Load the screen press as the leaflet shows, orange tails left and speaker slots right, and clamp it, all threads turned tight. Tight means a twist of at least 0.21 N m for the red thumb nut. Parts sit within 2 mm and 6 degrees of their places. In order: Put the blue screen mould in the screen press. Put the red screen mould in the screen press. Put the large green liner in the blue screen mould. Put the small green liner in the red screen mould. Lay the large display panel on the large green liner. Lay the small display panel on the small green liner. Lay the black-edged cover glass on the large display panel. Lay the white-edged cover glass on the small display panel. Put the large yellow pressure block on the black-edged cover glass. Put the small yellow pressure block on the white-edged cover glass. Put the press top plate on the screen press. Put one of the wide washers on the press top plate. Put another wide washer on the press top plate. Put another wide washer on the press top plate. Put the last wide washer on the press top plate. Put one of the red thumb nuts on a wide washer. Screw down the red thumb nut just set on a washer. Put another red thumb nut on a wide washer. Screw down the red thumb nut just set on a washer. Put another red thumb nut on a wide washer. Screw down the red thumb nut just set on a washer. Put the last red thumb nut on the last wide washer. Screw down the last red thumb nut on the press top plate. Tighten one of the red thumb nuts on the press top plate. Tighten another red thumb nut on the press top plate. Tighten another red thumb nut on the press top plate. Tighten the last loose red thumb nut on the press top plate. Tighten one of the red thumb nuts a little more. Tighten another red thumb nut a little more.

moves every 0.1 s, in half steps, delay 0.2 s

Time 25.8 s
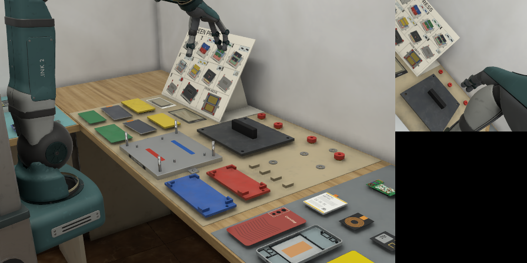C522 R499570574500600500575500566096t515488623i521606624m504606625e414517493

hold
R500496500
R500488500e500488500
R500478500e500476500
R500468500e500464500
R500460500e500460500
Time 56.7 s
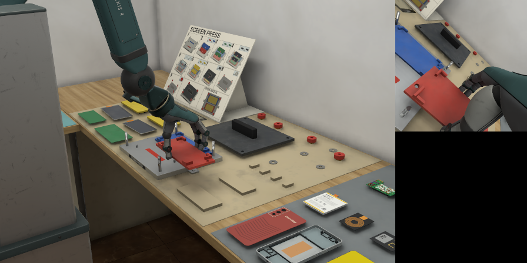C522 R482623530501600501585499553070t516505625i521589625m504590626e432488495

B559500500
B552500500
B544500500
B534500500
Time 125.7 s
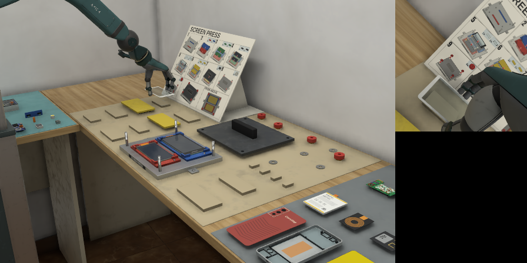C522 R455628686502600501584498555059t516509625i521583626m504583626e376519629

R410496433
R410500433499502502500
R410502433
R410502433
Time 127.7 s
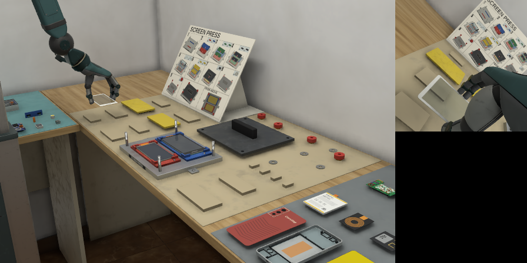C522 R412623642502600501585498553059t516509625i521583626m504583626e362488609

B441500500
B437500500
B434500500
B432500500
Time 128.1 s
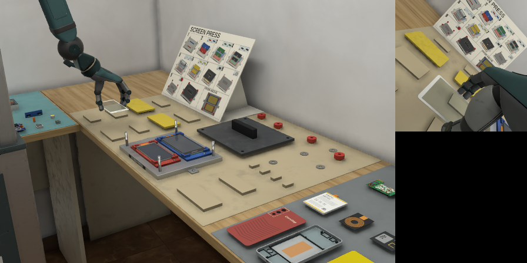C522 R424623622502600501585498553059t516509625i521583626m504583626e373488590

B432500500
B433500500
B435500500
B440500500
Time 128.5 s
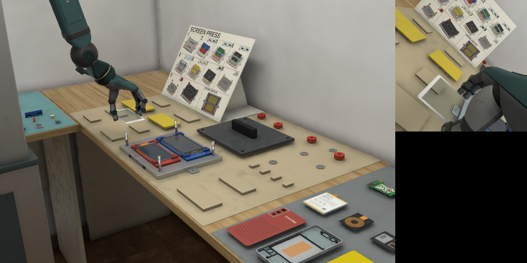C522 R440623597502600501585498553059t516509625i521583626m504583626e389488566

Rt499506500m500497499 B445500500
R499500502500500500500 B452500500
B460500500
B468500500
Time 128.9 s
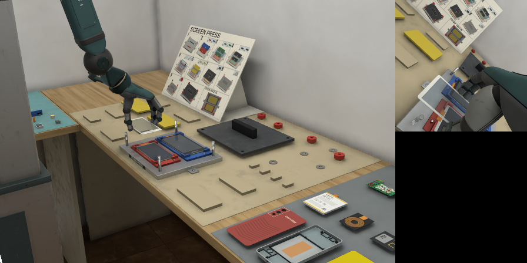C522 R454623575502600501585498553059t515510625i521583626m504583625e403488543

B477500500
B487500500
hold
hold
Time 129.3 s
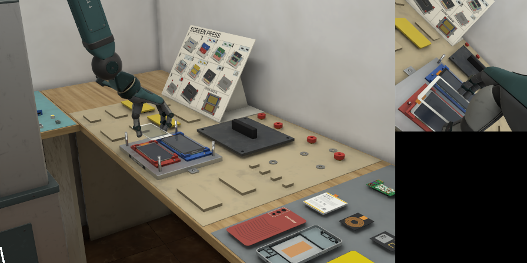C522 R460623564501600501585498553059t515510625i521583626m504583625e411488530

hold
hold
R502516497
R502532497
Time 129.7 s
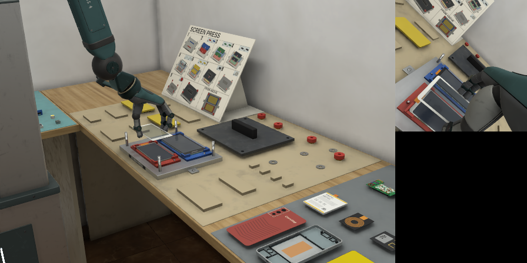C522 R460623564502600501585498553059t515510625i521583626m504583625e411488530

R505540496
R505538496499500502500
R502532497
R501528498500500500500
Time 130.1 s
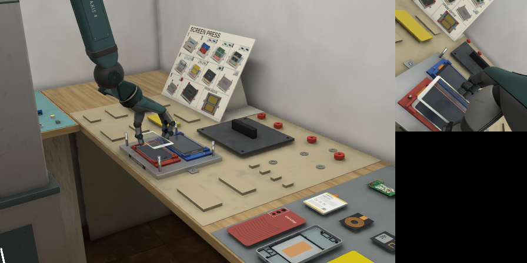C522 R461630564501600500585499553059t515510625i521583626m504583625e415492532

R501524498
R501518498
R498510499
Rt501506500
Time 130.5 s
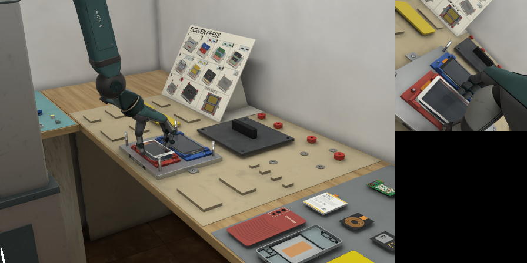C522 R461636563501600500585499552059t515510625i521583626m504583625e419498534

hold
R500500500
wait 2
Rt500504500i500498500m500498500
Rt500501500i500499500m500499500
Rt500499500i500501500m500501500
Rt500497500i500504500m500503500
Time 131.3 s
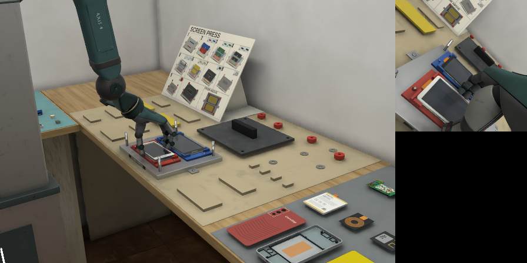C522 R461637563501600500585499552059t515509625i521583626m504583625e420499534

Rt500495500i500506500m500506500
Rt500495500i500505500m500507500
Rt500497500m500504500
hold
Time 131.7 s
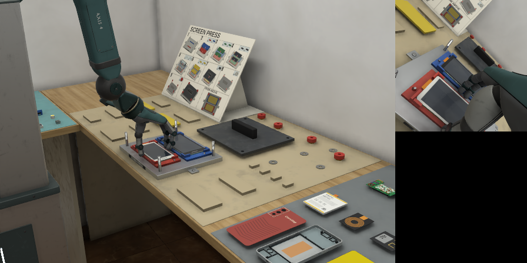C522 R461637563501600500585499552068t515505625i521588626m504588625e420499534

R500496500
R500478500
R502456501t500495500i500506500m500505500
R517440511
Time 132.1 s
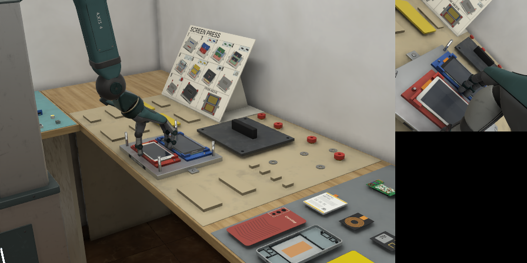C522 R461636563501600500585499552072t515504625i521589626m504590625e420498534

R535438522503502499500
R560460540
R579486555
R587498560
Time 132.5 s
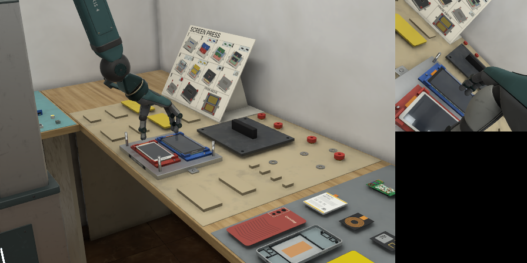C522 R467624567502600501586498552082t515499625i521595626m504595625e414491531

R584500558500498500500
R572500550
R561500541
R545500531
